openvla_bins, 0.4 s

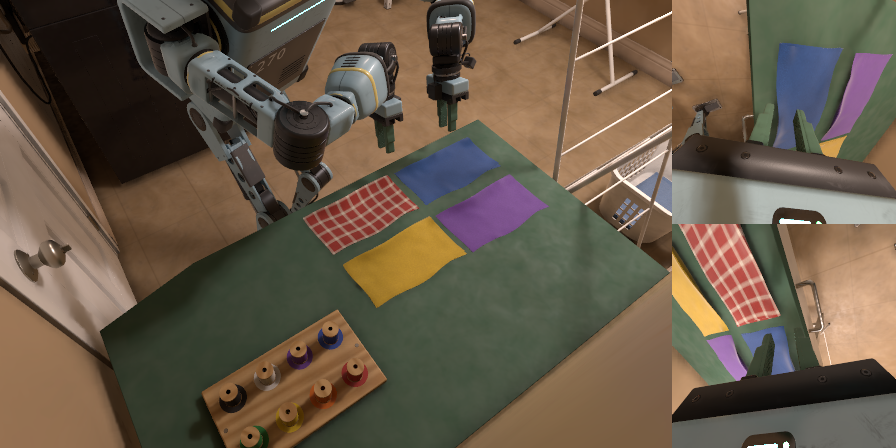R 124 -195 1083, 16 81 56, -41 -47 78, 29. L 287 -257 1127, 16 82 55, 39 46 -79, 29. Base. Camera 1645, 0 -58 -81

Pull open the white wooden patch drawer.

128 128 128 128 128 128 67 128 128 128 128 128 128 67 52 172 113
